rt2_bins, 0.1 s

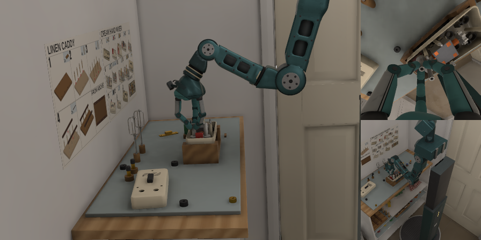R 473 -4 129, -1 -6 -100, -94 -34 3, 8, tips 0 -11 152, 12 7 153, -11 6 152. Base. Camera 309 1444 527, 13 -96 -25, -99 -12 -8

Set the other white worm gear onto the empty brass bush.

0 128 128 130 128 128 128 238 128 127 128 129 129 128 127 129 128 128 128 128
